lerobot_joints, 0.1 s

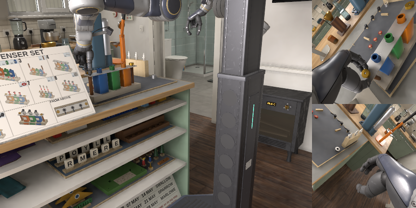R joints 92 70 -57 113 84 -90 -2, 387 -375 1146, 0 0 -100, 97 26 0, 34, tips 15 22 124, 24 72 126, 6 71 125, -10 40 66, -21 39 59. L joints 86 94 -104 111 87 -39 3, 436 314 1026, -1 1 -100, -92 39 1, 26, tips 14 -26 124, 24 -68 125, 6 -67 125, -10 -43 56, -22 -42 51. Torso joints 661. Base. Camera -580 916 1247, 67 -67 -32, -71 -70 -3
{"right_j1.pos": 92.3, "right_j2.pos": 70.1, "right_j3.pos": -56.8, "right_j4.pos": 113.1, "right_j5.pos": 83.8, "right_j6.pos": -90.3, "right_j7.pos": -2.3, "right_grip.pos": 36, "right_thumb_x.pos": 14.9, "right_thumb_y.pos": 22.2, "right_thumb_z.pos": 124.2, "right_index_x.pos": 23.7, "right_index_y.pos": 71.6, "right_index_z.pos": 125.6, "right_middle_x.pos": 6.2, "right_middle_y.pos": 71.4, "right_middle_z.pos": 125.2, "right_ring_x.pos": -9.9, "right_ring_y.pos": 40.1, "right_ring_z.pos": 65.8, "right_little_x.pos": -21.1, "right_little_y.pos": 39.4, "right_little_z.pos": 59.1, "left_j1.pos": 85.9, "left_j2.pos": 94.2, "left_j3.pos": -103.6, "left_j4.pos": 110.9, "left_j5.pos": 87.2, "left_j6.pos": -39.4, "left_j7.pos": 2.9, "left_grip.pos": 27, "left_thumb_x.pos": 14.0, "left_thumb_y.pos": -26.2, "left_thumb_z.pos": 124.0, "left_index_x.pos": 23.6, "left_index_y.pos": -67.6, "left_index_z.pos": 125.3, "left_middle_x.pos": 6.2, "left_middle_y.pos": -67.0, "left_middle_z.pos": 125.3, "left_ring_x.pos": -10.4, "left_ring_y.pos": -42.9, "left_ring_z.pos": 55.8, "left_little_x.pos": -21.8, "left_little_y.pos": -41.6, "left_little_z.pos": 50.5, "t1.pos": 661.1, "forward.pos": 0.0, "left.pos": 0.0, "turn_left.pos": 0.0}

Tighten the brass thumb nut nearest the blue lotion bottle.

{"right_j1.pos": 92.1, "right_j2.pos": 70.3, "right_j3.pos": -56.6, "right_j4.pos": 113.0, "right_j5.pos": 83.9, "right_j6.pos": -90.4, "right_j7.pos": -2.2, "right_grip.pos": 36, "right_thumb_x.pos": 15.1, "right_thumb_y.pos": 22.3, "right_thumb_z.pos": 124.2, "right_index_x.pos": 23.6, "right_index_y.pos": 71.6, "right_index_z.pos": 125.6, "right_middle_x.pos": 6.2, "right_middle_y.pos": 71.5, "right_middle_z.pos": 125.2, "right_ring_x.pos": -10.0, "right_ring_y.pos": 40.0, "right_ring_z.pos": 65.7, "right_little_x.pos": -21.5, "right_little_y.pos": 39.3, "right_little_z.pos": 58.5, "left_j1.pos": 84.3, "left_j2.pos": 96.6, "left_j3.pos": -104.8, "left_j4.pos": 116.2, "left_j5.pos": 68.2, "left_j6.pos": -41.8, "left_j7.pos": 35.8, "left_grip.pos": 31, "left_thumb_x.pos": 14.2, "left_thumb_y.pos": -24.2, "left_thumb_z.pos": 124.0, "left_index_x.pos": 23.5, "left_index_y.pos": -69.2, "left_index_z.pos": 125.2, "left_middle_x.pos": 6.2, "left_middle_y.pos": -68.3, "left_middle_z.pos": 125.3, "left_ring_x.pos": -10.5, "left_ring_y.pos": -42.5, "left_ring_z.pos": 55.9, "left_little_x.pos": -21.3, "left_little_y.pos": -41.6, "left_little_z.pos": 50.5, "t1.pos": 660.3, "forward.pos": -0.2, "left.pos": -0.1, "turn_left.pos": 0.0}
